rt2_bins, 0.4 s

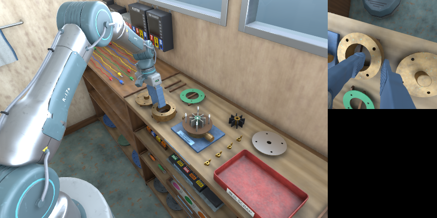R 570 350 50, -1 -22 -97, 2 97 -22, 40. Base. Camera 162 -356 676, 41 65 -64, 80 -59 -8

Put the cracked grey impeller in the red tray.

0 133 112 171 133 128 128 34 128 128 128
